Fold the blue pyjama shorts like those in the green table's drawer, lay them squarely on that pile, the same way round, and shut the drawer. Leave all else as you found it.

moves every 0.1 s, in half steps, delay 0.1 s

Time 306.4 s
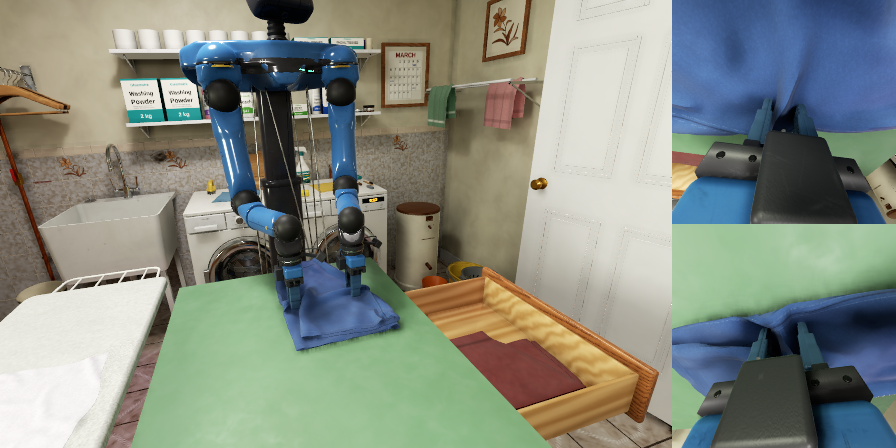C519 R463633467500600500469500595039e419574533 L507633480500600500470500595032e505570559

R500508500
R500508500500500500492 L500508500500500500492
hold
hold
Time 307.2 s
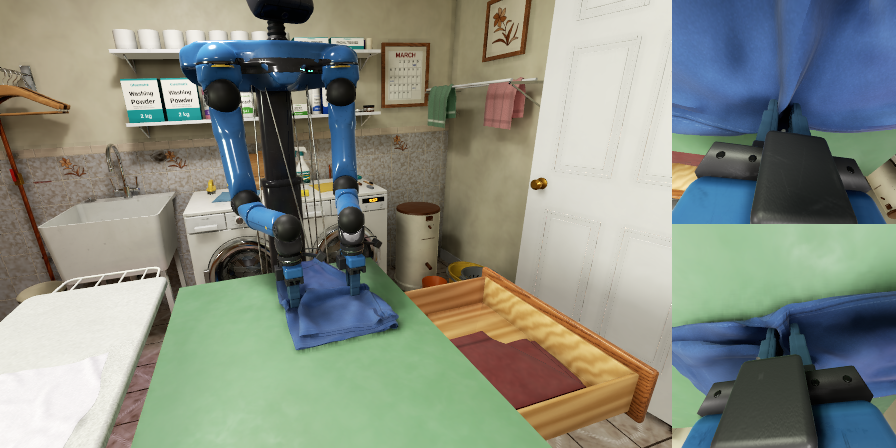C519 R463633467501600499470501595019e419574534 L507633480500600499470501595019e505570560

hold
R500508502502500500493 L500508502502498500493
R498508502502500500493
L502510502502500500494
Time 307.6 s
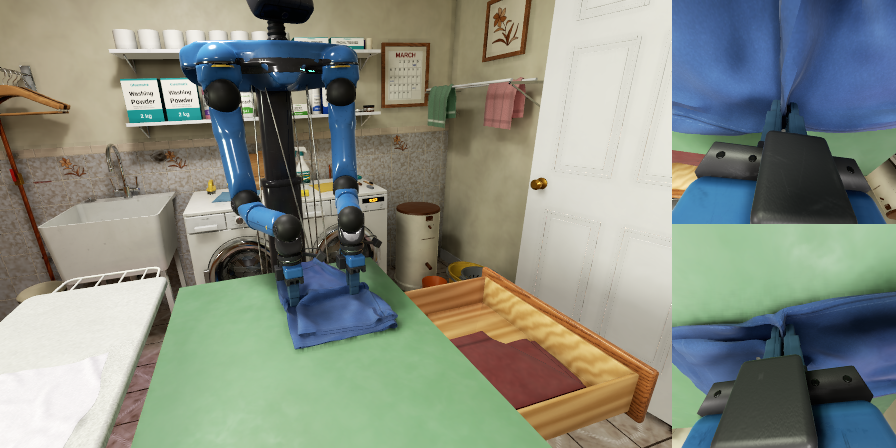C519 R463633467500600499470501595007e419574533 L507633480500600499470501595011e505570560

L502510502500500500494
L502510502500500500495
hold
R500510500
hold
L502508500
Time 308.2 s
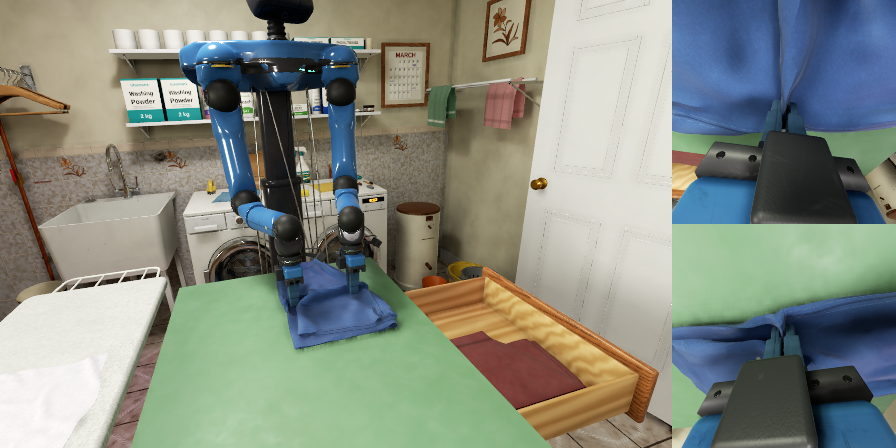C519 R463633467500600500470501595007e419574533 L507632480500600499470501595010e505570560

R498508500
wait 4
R500510500
hold
R498508500 L504510500
hold
hold
hold
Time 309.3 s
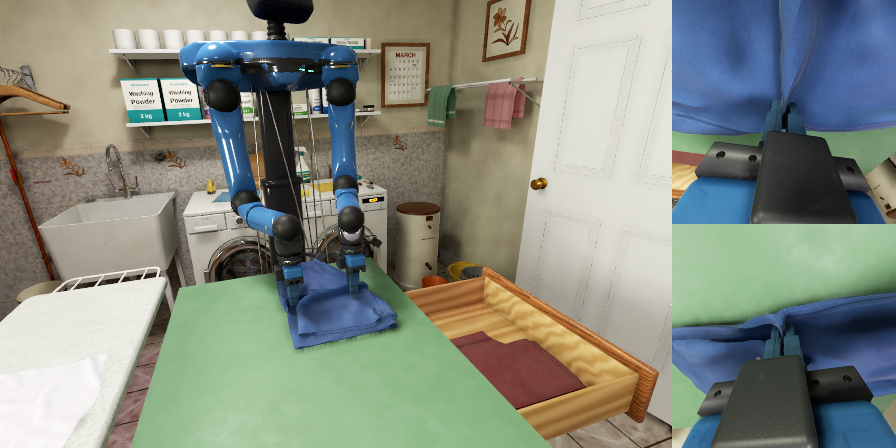C519 R463633467500600500469500595007e419574533 L507633480500600500470500595010e505570560

hold
L502508502
R500510500
L502510500
hold
R498508500
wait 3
